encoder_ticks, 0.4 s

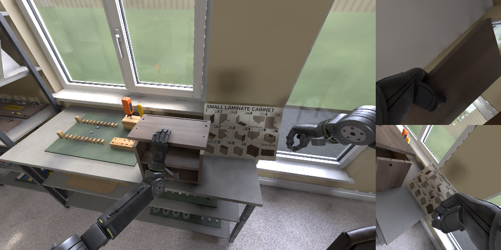R joints 109 64 -115 106 80 -46 27, 554 -271 1079, 0 0 -100, 94 34 0, 1, tips 12 33 104, 20 46 104, 5 47 104, -8 34 52, -18 33 47. L joints 13 23 -32 83 46 54 -30, 587 173 1039, 99 -5 11, 11 2 -99, 9, tips 14 -29 104, 18 -50 106, 6 -50 105, -11 -52 103, -24 -50 93. Torso joints 801. Base. Head 10 40. Camera 139 14 1481, 75 13 -64, 17 -98 0
3292,2780,741,3251,2960,1522,2350,1,12,33,104,20,46,104,5,47,104,-8,34,52,-18,33,47,2196,2305,1681,2997,2574,2661,1707,9,14,-29,104,18,-50,106,6,-50,105,-11,-52,103,-24,-50,93,801,0,0,2048,2162,2502

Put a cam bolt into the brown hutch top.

3292,2781,741,3252,2960,1522,2350,0,12,34,104,20,46,104,5,46,104,-8,34,53,-18,33,48,2206,2268,1686,2955,2557,2706,1685,0,22,-74,68,16,-20,88,5,-35,97,-11,-52,103,-24,-49,92,801,0,0,2048,2161,2502
